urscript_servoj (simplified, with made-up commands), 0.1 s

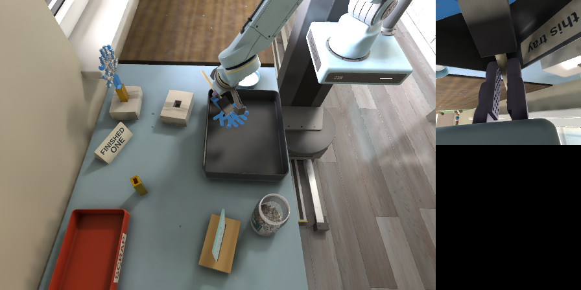R joints 51 46 -2 91 -47 53 94, 349 -504 62, -30 -28 -91, 69 -72 -1, 9. Torso joints 485. Base. Camera 865 -498 614, -51 0 -86, -2 100 1
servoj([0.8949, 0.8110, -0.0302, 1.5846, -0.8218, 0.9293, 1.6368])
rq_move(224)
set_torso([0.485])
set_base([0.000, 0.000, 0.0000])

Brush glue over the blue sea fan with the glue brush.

servoj([0.8969, 0.8141, -0.0342, 1.5848, -0.8414, 0.9294, 1.6481])
rq_move(255)
